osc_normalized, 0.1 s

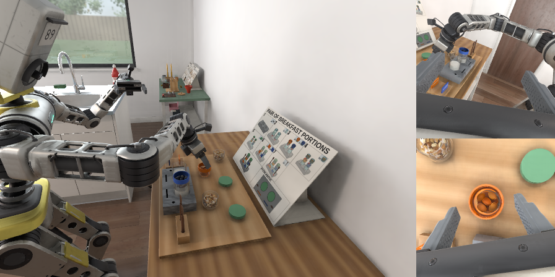R 582 -174 85, 45 0 -90, 0 -100 0, 78. L 409 183 312, -8 -99 -7, -99 7 8, 110. Base. Camera 226 -802 544, 47 77 -44, 86 -51 2

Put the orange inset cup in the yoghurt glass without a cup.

[0.013, -0.001, -0.051, 0.000, 0.000, 0.000, -0.42, 0.000, 0.000, 0.000, 0.000, 0.000, 0.000, -1.00, 0.000, 0.000, 0.000]
